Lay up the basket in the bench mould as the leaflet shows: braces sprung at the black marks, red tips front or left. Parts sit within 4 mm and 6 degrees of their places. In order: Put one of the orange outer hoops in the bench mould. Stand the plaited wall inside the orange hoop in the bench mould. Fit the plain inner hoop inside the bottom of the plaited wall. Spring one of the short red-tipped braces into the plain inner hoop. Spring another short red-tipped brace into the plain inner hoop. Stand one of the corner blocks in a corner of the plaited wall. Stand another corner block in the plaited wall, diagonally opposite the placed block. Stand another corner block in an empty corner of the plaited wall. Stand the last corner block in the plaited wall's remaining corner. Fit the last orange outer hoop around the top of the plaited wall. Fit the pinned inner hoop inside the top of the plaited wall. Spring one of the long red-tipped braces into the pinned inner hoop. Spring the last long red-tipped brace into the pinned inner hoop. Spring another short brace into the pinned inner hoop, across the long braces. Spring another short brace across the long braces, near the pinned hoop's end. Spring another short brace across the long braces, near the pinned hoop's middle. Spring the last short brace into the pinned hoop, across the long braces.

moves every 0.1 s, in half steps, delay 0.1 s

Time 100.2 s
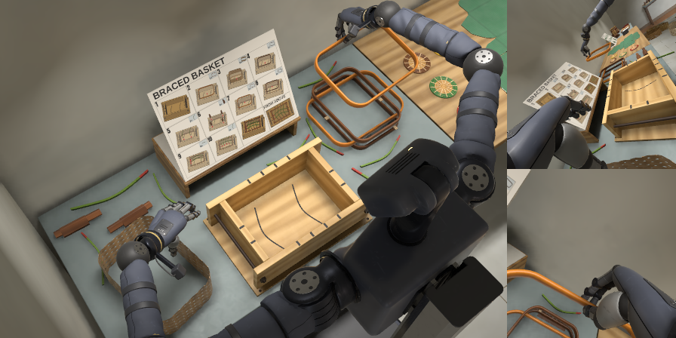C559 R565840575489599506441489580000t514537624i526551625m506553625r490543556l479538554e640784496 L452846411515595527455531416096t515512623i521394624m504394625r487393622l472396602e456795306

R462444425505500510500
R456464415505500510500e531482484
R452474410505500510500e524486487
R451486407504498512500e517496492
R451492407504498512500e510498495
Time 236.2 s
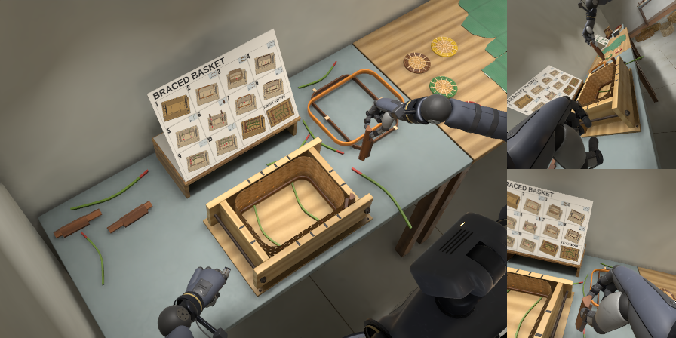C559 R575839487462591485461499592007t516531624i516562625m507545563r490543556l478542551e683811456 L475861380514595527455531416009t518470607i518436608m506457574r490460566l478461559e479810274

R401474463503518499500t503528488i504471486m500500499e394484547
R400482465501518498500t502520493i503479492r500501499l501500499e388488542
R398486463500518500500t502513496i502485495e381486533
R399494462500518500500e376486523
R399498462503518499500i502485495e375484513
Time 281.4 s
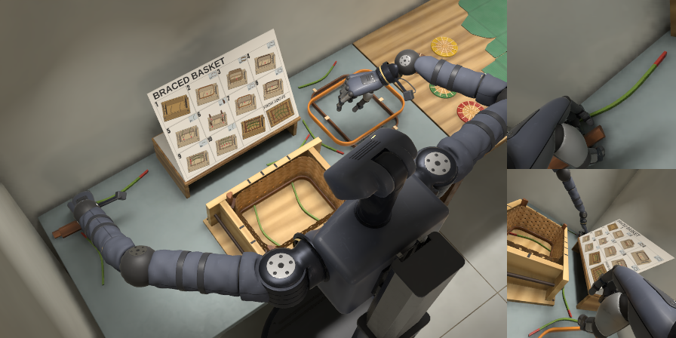C559 R567861522470595494407470481023t516520625i515572626m507543574r490540566l479539560e666811488 L375907455500600500552500415023t515480625i515427626m506456574r490460566l479461559e432823379

hold
hold
Lt500494500i500507500
hold
Lt500494500i500508500
Lt500495500i501508500
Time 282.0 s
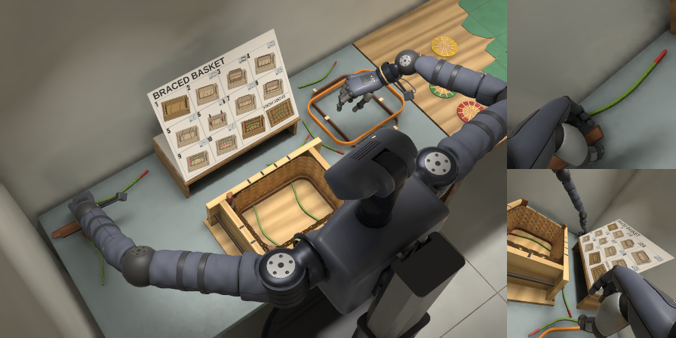C559 R567861522470595494407470481023t516520625i515572626m507543574r490540566l479539560e666811488 L375908455500600500552500415017t515476625i515431626m506457574r490460566l479461559e432824380

Lt500495500i501508500
Lt500495500i501509499
Lt500498500i501506499
Lt500495498i501508497m500500499r500500499
Lt501490497i502513496m500500497r500500497l500500498
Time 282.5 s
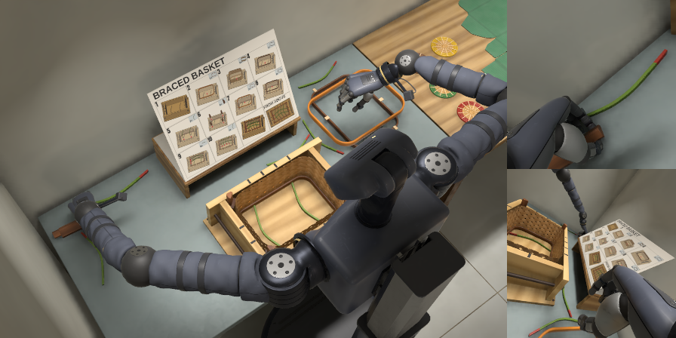C559 R567861522470595494407470481023t516520625i515572626m507543574r490540566l479539560e666811488 L375908455500600500552500415009t515471625i515437627m506457574r490460566l479461559e432824380

Lt501485496i502515495l501500497
L500502500t501485496m500500497r500500497
Lm500500497r500500497l501499497
L500500500t501487496m500500497
L500490500m500500497r499500497l500500498
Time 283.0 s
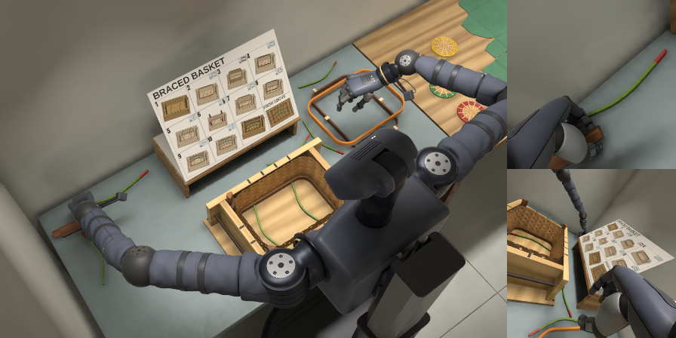C559 R567861522470595494407470481023t516520625i515572626m507543574r490540566l479539560e666811488 L375908455500600500552500415008t515471625i515439626m506456570r491460562l479460556e432824380

L498474499m500500497r499500497l500500498
L497448498
L493430496m500500497r500499497l500499498
L488416493i502509497m500500497l500499498e492456479
L481414489m500500497e494454482
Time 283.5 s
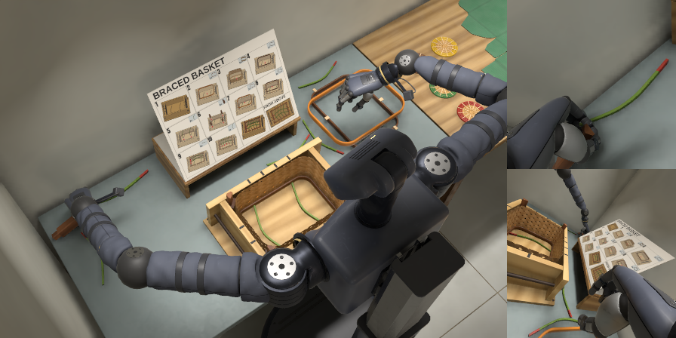C559 R567861522470595494407470481023t516520625i515572626m507543574r490540566l479539560e666811488 L374898454500600500552500415000t516462622i517450623m507456566r490460559l479460553e431818376

L474416484i501504499m500499498r500499499l500499499
L468426480t500495499i500505498l500499499
L462438477m500499499r500499499
L460444478t500502503i499497503m500501511r500501509l501503508
L472462485t499501502
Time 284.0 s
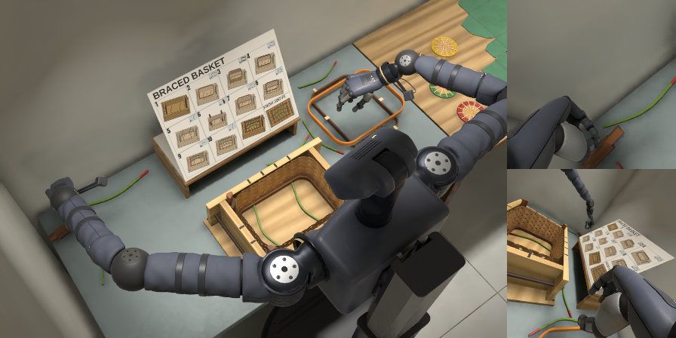C559 R567861522470595494407470481023t516520625i515572626m507543574r490540566l479539560e666810488 L367878449500600500552500415000t515461622i517450623m507455563r490458557l478458551e430810372

L490484494t500499502i500499502
Lt500496500i500502500
Lt500495500
L500500500t500498499i500502499
Lt500502500i500498500
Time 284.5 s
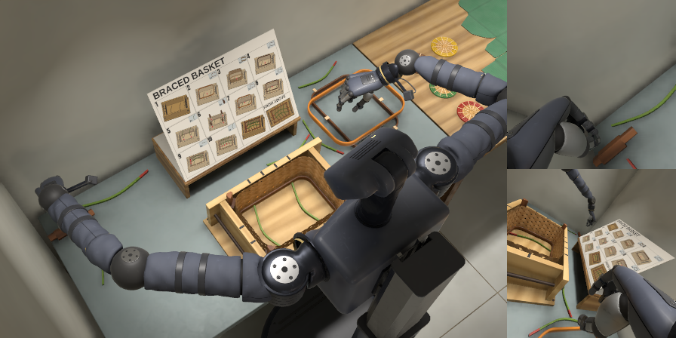C559 R567861522470595494407470481023t516520625i515572626m507543574r490540566l479539560e666810488 L363873448500600500552500415000t515461625i516448626m507456574r490460566l479461559e430809372

Lt500511500i499488501
Lt500516500i498483500
Lt500515500i499484500
Lt500509500i499490499
hold
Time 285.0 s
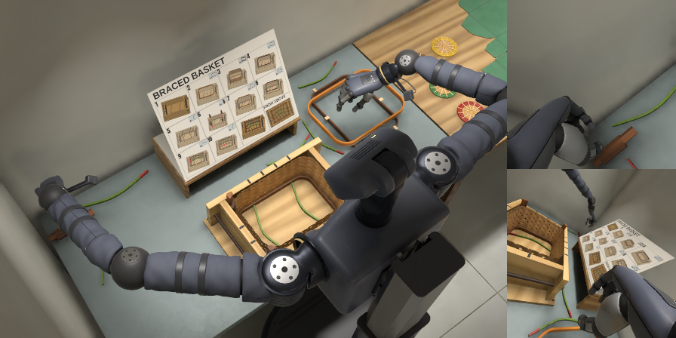C559 R567861522470595494407470481023t516520625i515572626m507543574r490540566l479539560e666810488 L363873448500600500552500415015t515474625i515433626m507456574r490460566l479461559e430809372

hold
hold
hold
L502504501
L508530510500496500500
L518564520500492500500
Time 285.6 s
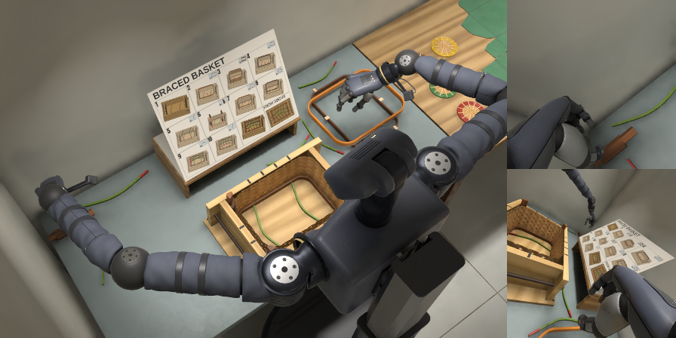C559 R567861522470595494407470481023t516520625i515572626m507543574r490540566l479539560e666810488 L363873448500600500552500415021t515478625i515429625m507456574r490460566l479461559e430809372

L525588527500490500500
L526596530500490500500
L524598526500490500500e509536536
L517594518502490501500e509538536
L509578508
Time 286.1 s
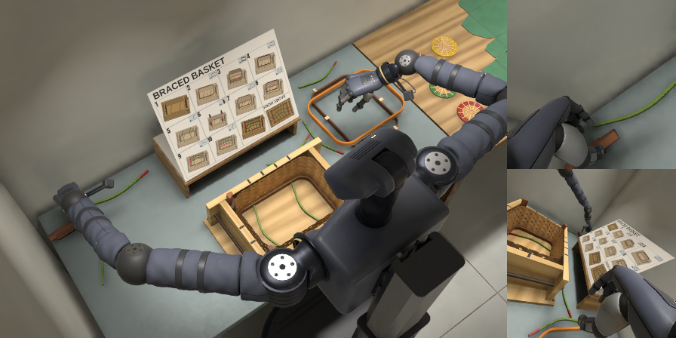C559 R567861522470595494407470481023t516520625i515572626m507543574r490540566l479539560e666810488 L369895454501600500559499420021t515478625i515428625m507456574r490460566l479461559e431817379

L503560502
L498532499
hold
L501502498
hold
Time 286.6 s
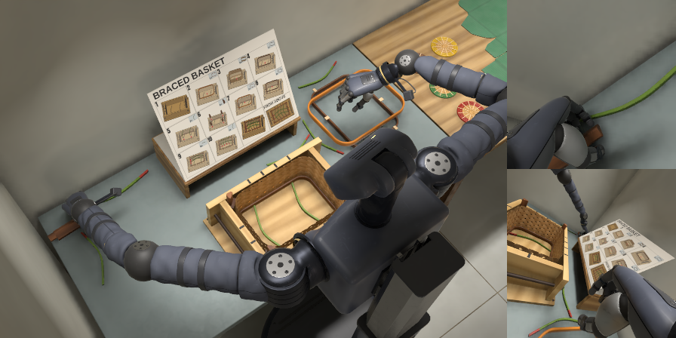C559 R567861522470595494407470481023t516520625i515572626m507543574r490540566l479539560e666811488 L370908455500600500561500421021t515478625i515429625m507456574r490460566l479461559e433825384

Lt500495500i500503500
L499498502t500493500i500505500
L498496503
Lt500494500i500505500
Lt500495500i500505500
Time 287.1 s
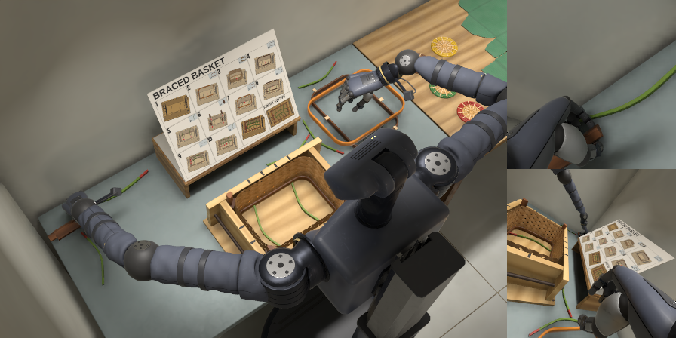C559 R567861522470595494407470481023t516520625i515572626m507543574r490540566l479539560e666811488 L370908456500600500561500421013t515472625i515432625m507456574r490460566l479461559e433825384

Lt500495500i500505500
Lt500498499i500502499
Lt501494498i501506498m500500499r500500499
Lt501490497i502510497m500500497r500500497l500500498
Ll501500497
Lt501490497m500500497r500500497
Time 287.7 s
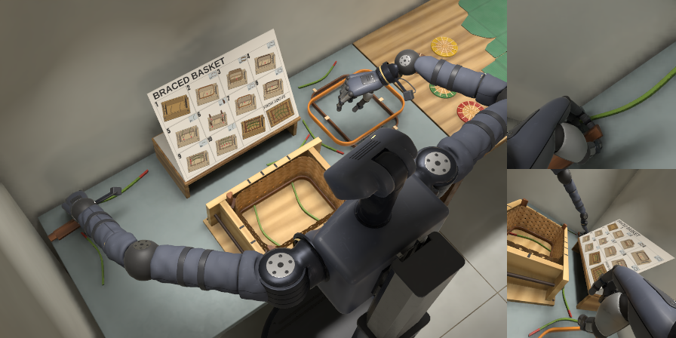C559 R567861522470595494407470481023t516520625i515572626m507543574r490540566l479539560e666811488 L370908456500600500561500421008t515469624i515436625m507456573r490460565l479461559e433825384

Lm500500497r500500497l501499497
L502492501m500500497
L507482504m500500497r500500497l500500498
L510466506m500500497r500500497l500500498
L509452508
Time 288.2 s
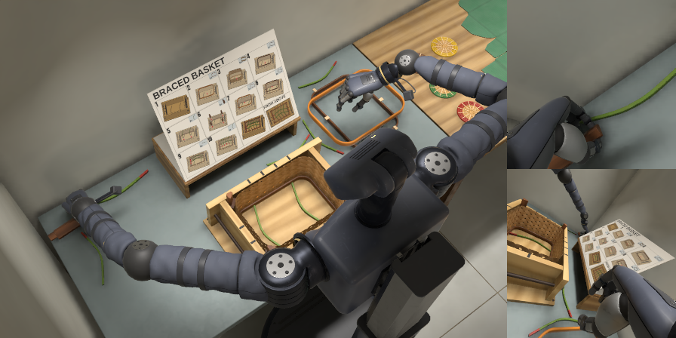C559 R567861522470595494407470481023t516520625i515572626m507543574r490540566l479539560e666811488 L371906456500600500561500421007t515468624i516436625m507456568r490460560l479461555e433823383

L507442504i501510497m500500497r500499498l500499498
L503440502
L498438499m500500497r499499498e495456490
L493440493498500499500e497460489
L484438488m500499498r499499499l500499499
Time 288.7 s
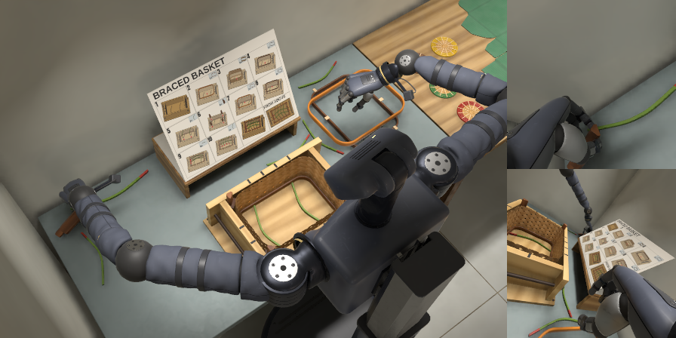C559 R567861522470595494407470481023t516520625i515572626m507543574r490540566l479539560e666810488 L372891457500600500561500421007t515468624i515436625m507456564r490459557l479460552e431813379

L475440480
L466440475
L464442471r500498499
L466442475
L473448479
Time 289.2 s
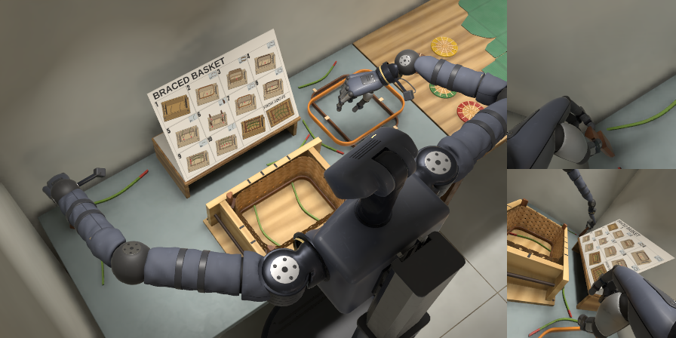C559 R567861522470595494407470481023t516520625i515572626m507543574r490540566l479539560e666810488 L365875452500600500561500421008t515468624i515436625m507455562r490458556l478459551e430808375

L486466489
hold
hold
hold
L500500500
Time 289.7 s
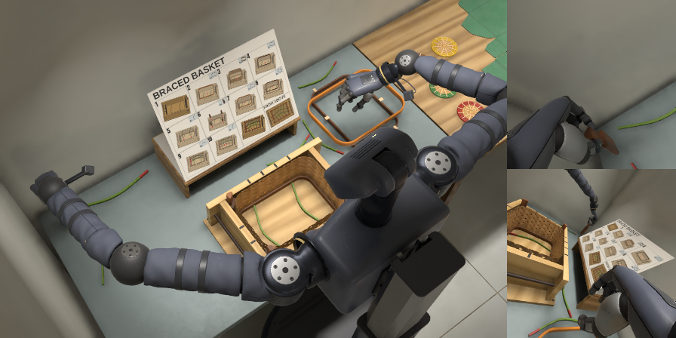C559 R567861522470595494407470481023t516520625i515572626m507543574r490540566l479539560e666810488 L361868449500600500561500421008t515468624i515436625m507455562r490457556l478459551e430806374

L502496501t502488497i502512497m500500501
L514476499500506500500t502478492i503521492m500500502r500501501l500500501
L532454498500512500500t504468486i506531486
L556442497503522499500m499500500e501468449
L582444496503532499500l500500499e503470438
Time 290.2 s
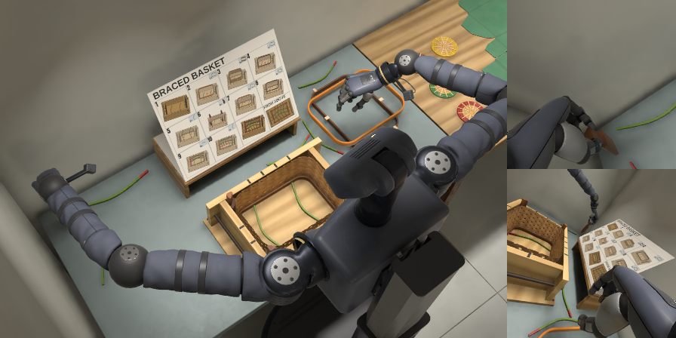C559 R567862522470595494407470481023t516520625i515572626m507543574r490540566l479539560e666810488 L364863449500600500558500419007t515467624i515437625m507455564r490457557l478459552e430803370

L595448495501538498500m500500499r500499499e505480438
L598452497499540497500e507486446
L598454497500540496500
L600456498502540497500
L600460500502540497500
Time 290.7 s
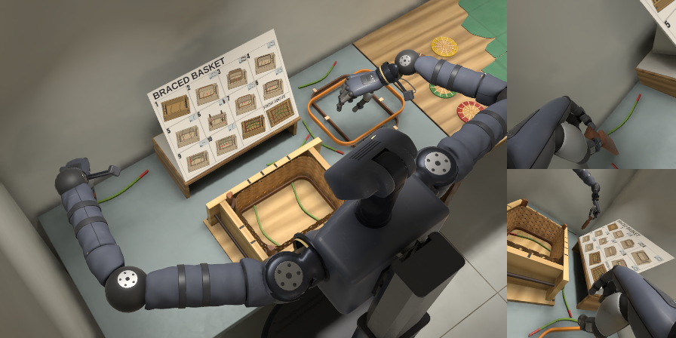C559 R567861522470595494407470481023t516520625i515572626m507543574r490540566l479539560e666811488 L388850448501600501528500404006t516467624i515437625m507455563r490457556l478459551e432798355

L603462504500540496500
L604468507499540495500e504490490
L603472511499538497500e502486501
L604476517499538497500
L605480520500540496500
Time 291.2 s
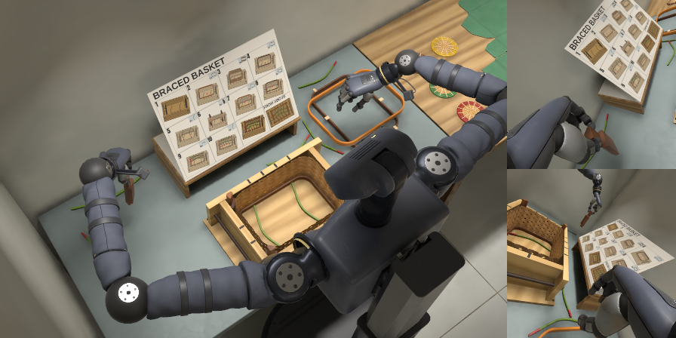C559 R567861522470595494407470481023t516520625i515572626m507543574r490540566l479539560e666810488 L416840450503600501493501400006t516467624i515437625m507455563r490457556l478459551e433796350

L607484521499540495500
L606486522500540496500
L604488526499538497500e498484538
L604488529499538497500e499480548
L604490529499538497500e500484558
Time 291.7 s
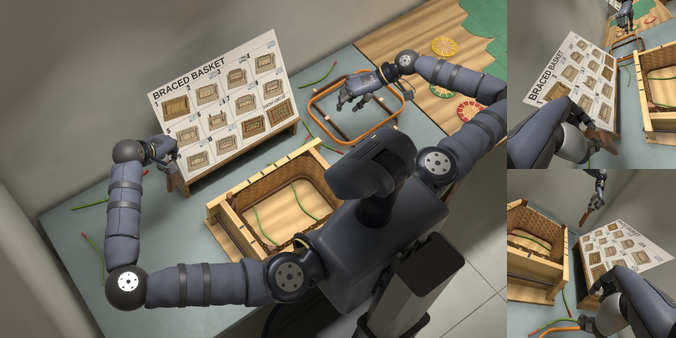C559 R567861522470595494407470481023t516520625i515572626m507543574r490540566l479539560e666811488 L444836456506600499458501409006t516467624i515437625m507455563r490457556l478459551e432794358

L603494530498538496500e501488564
L603496530498538496500e504488570
L602496532499538497500e508488575
L604498533499538497500t503469486i506532485l501499500e512488580
L603498535499538497500e517492588
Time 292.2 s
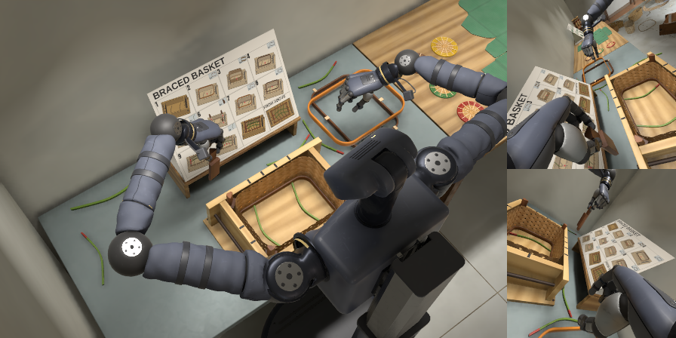C559 R567862522470595494407470481023t516520625i515572626m507543574r490540566l479539560e666811488 L472834465507600495428501430006t516467624i515437625m507455563r490457556l478459551e433790375

L603500535499538497500e524496592
L602500537499538497500e530500596
L600500535499538497500e538502598
L603500535498538496500e547502599
L602500537498538499500e557500598
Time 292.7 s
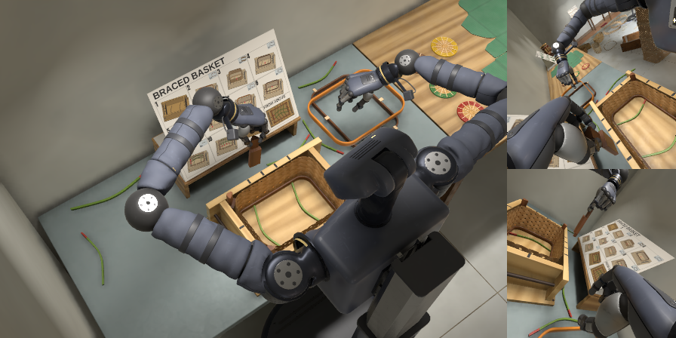C559 R567861522470595494407470481023t516520625i515572626m507543574r490540566l479539560e666810488 L499834474506599491408502460006t515467624i516437625m507455563r490457556l478458551e440789401

L602498537498538499500e566506599
L602500537498538499500e574510594
L600500540498538499500e586510593
L588502544498538499500e595512586
L575504546498536499500e597526578
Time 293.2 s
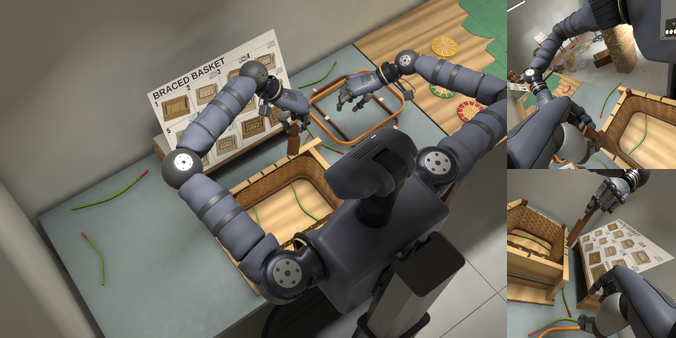C559 R567861522470595494407470481023t516520625i515572626m507543574r490540566l479539560e666810488 L526834485503599487400502495006t515467624i516437625m507455563r490457556l478458551e459790427

L542522535498528499500e570540554
L510540518500516500500e533542530
L494532506500508500500e507526507
L496512500
hold
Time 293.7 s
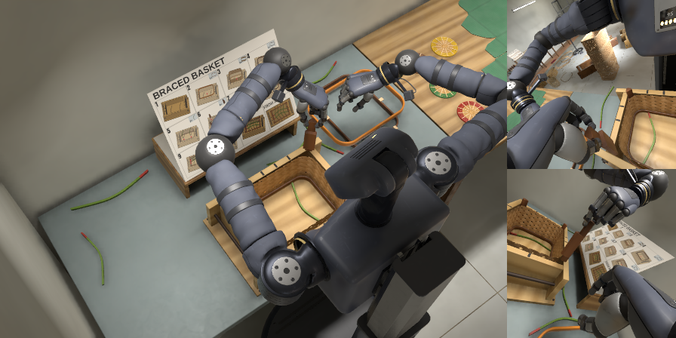C559 R567862522470595494407470481023t516520625i515572626m507543574r490540566l479539560e666811488 L536840493501599485401503517006t515467624i516437625m507455563r490457556l478458551e474798440

hold
Lt504469486l501502502
hold
Ll501502502
Ll501502502
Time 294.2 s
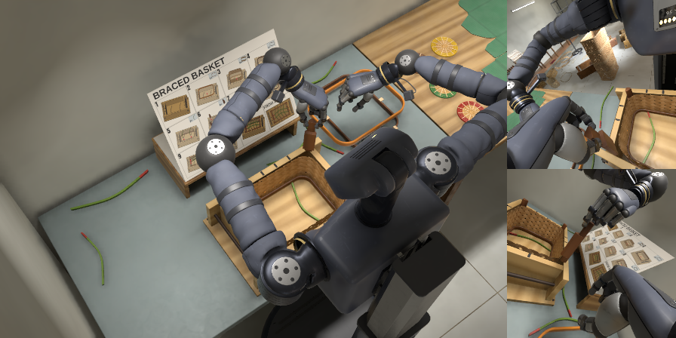C559 R567862522470595494407470481023t516520625i515572626m507543574r490540566l479539560e666810488 L536840493500599485402503517006t515467624i516437625m507455563r490457556l479459552e474798440

hold
hold
hold
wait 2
L498502499
L499506497
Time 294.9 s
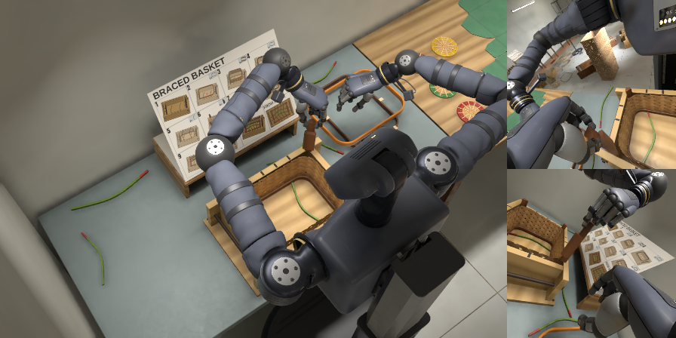C559 R567861522470595494407470481023t516520625i515572626m507543574r490540566l479539560e666810488 L536840492500599485401503517006t515467624i516437625m507455563r490457556l479461553e474798440

L499510497
L498510496498500499500
L499510495
L499510495497500501500
L500510496
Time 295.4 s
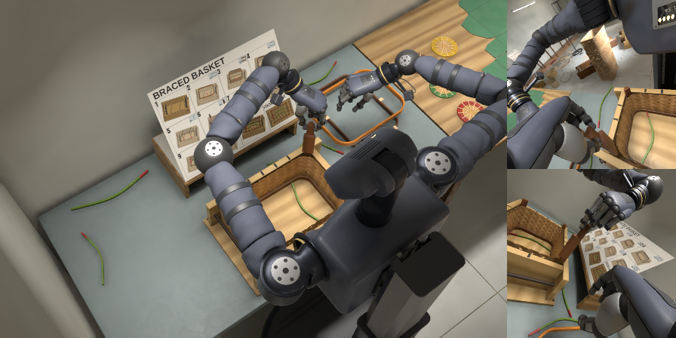C559 R567861522470595494407470481023t516520625i515572626m507543574r490540566l479539560e666810488 L536843492501599484401504517006t515467624i516437625m507455563r490457556l479461553e473800439

L500510496
L499510495498500499500
L497508493500500500500
L498508492503500499500
L499506497505500499500
